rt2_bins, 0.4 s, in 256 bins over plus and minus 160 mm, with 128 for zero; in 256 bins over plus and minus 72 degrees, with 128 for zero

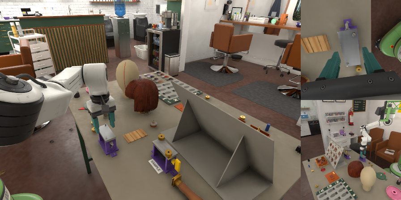R 637 298 103, 1 0 -100, -62 -78 0, 54. Base. Camera 975 -206 550, -24 84 -49, 96 28 1

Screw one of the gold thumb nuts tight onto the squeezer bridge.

0 87 154 139 127 129 176 108 128 128 128
